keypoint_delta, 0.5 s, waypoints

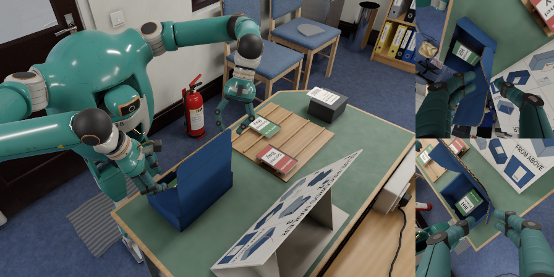R -147 593 490, 37 91 20, 15 15 -98, 32, tips 0 -25 146, 12 24 147, -12 24 146. L 47 609 688, -23 88 -42, 97 16 -20, 32, tips 0 25 145, 12 -24 147, -12 -24 147. Base. Camera 847, -3 69 73, 100 4 0

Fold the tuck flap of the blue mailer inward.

R545429530461525460490500459t500500500i500500500m500500500 L528503504481487476486501516t500501500i500500501m500500500 B500500500
